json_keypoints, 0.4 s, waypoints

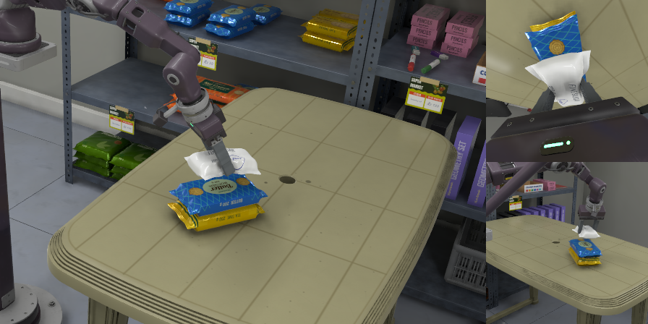R 719 -33 143, 28 36 -89, -80 60 -1, 55. Camera 1298 -1296 900, -34 81 -48, 90 43 10
{"arm": {"points": [686.0, -76.2, 249.5, 749.3, -55.1, 143.0, 689.7, -10.3, 142.6]}}

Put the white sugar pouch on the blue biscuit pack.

{"arm": {"points": [687.5, -77.0, 240.9, 748.5, -51.1, 135.0, 690.9, -11.7, 134.5]}}
